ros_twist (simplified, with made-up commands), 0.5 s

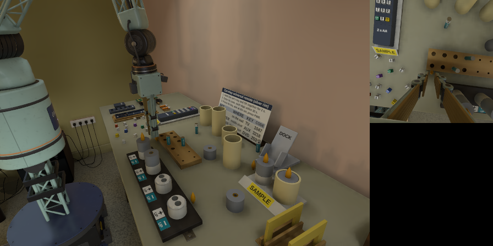R 520 -396 54, 0 0 -100, -1 -100 0, 22. Base. Camera 324 -1138 430, 38 82 -42, 89 -44 -6

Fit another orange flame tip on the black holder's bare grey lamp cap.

twist: {linear: {x: -0.001, y: 0.001, z: -0.032}, angular: {x: 0.00, y: 0.00, z: 0.00}}
gripper: {position: 0.022}
cmd_vel: {linear: {x: 0.000, y: 0.000}, angular: {z: 0.000}}
